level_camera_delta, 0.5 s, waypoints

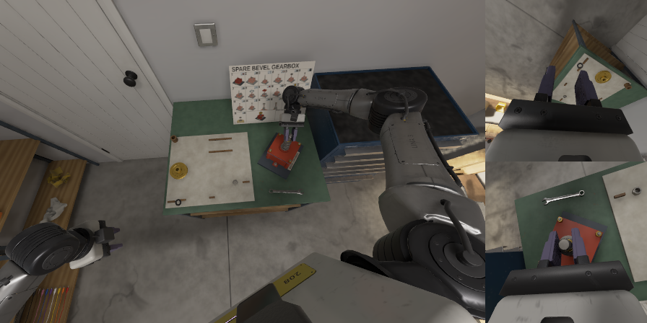R 207 622 364, -2 65 -76, -100 0 2, 21. L -385 530 -37, 0 100 0, -44 0 90, 36. Base. Head -28 68. Camera 1629, 0 93 37, 100 0 0

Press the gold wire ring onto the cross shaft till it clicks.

R501511497500500500492 L500501499500500500500 B500500500 E501500
